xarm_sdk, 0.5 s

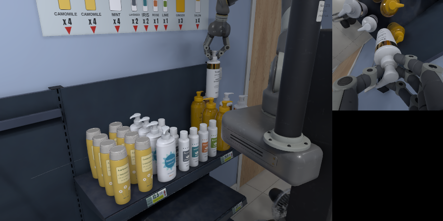R 701 -193 459, 26 -1 -96, 42 90 10, 24, tips 0 -21 175, 30 21 178, 0 26 178, -30 6 173. Base. Camera -368 568 601, 86 -38 -33, -41 -91 -3
arm.set_servo_cartesian([700.5, -192.8, 459.2, 173.8, 14.0, 153.7])
arm.set_gripper_position(133)
arm.move_thumb(0.0, -21.5, 174.6)
arm.move_index(30.3, 20.8, 177.7)
arm.move_middle(0.0, 25.6, 178.4)
arm.move_ring(-30.3, 6.0, 172.6)
base.move(0.0, 0.0, 0.0)

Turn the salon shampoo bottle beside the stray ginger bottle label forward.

arm.set_servo_cartesian([698.4, -184.3, 487.0, 173.8, 14.0, 154.7])
arm.set_gripper_position(50)
arm.move_thumb(0.0, 0.3, 165.1)
arm.move_index(30.3, 4.5, 171.0)
arm.move_middle(0.0, 0.8, 168.6)
arm.move_ring(-30.3, 5.9, 172.7)
